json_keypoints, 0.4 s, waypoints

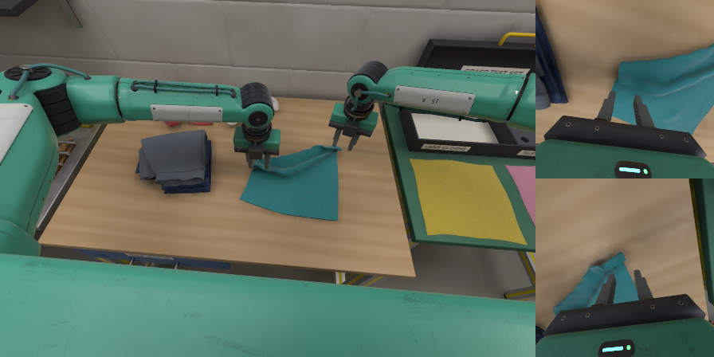R 626 -171 874, 0 2 -100, -26 -96 -2, 34. L 538 67 868, 0 0 -100, -1 -100 0, 34. Base. Head 5 57. Camera 126 6 1439, 54 5 -84, 9 -100 0
{"right": {"points": [625.7, -173.0, 994.1, 632.9, -145.0, 874.5, 618.7, -197.3, 873.7]}, "left": {"points": [537.3, 67.0, 988.3, 537.7, 40.1, 868.3, 538.1, 94.1, 868.3]}, "base": [0.0, 0.0, 0.000], "head": [0.086, 0.995]}

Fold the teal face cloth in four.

{"right": {"points": [593.3, -178.5, 1013.2, 598.6, -148.8, 893.6, 588.2, -204.6, 892.8]}, "left": {"points": [520.4, 72.5, 1008.1, 520.6, 44.5, 888.1, 521.1, 100.6, 888.1]}, "base": [0.0, 0.1, 0.000]}
